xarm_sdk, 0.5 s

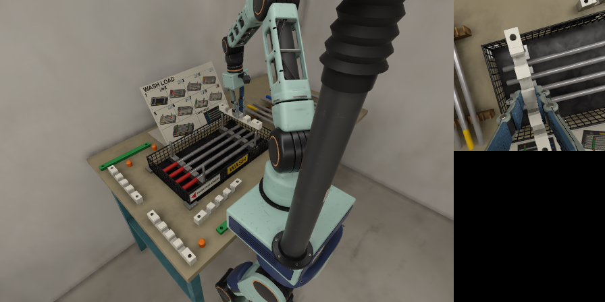R 462 -270 168, -14 0 -99, -1 100 0, 24. Base. Camera -178 425 752, 54 -53 -65, -70 -71 -1
arm.set_servo_cartesian([461.7, -269.7, 167.8, -179.9, -8.2, -179.3])
arm.set_gripper_position(146)
base.move(0.0, 0.0, 0.0)

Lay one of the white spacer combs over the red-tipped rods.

arm.set_servo_cartesian([462.7, -265.5, 156.2, -184.6, -7.8, -179.2])
arm.set_gripper_position(9)
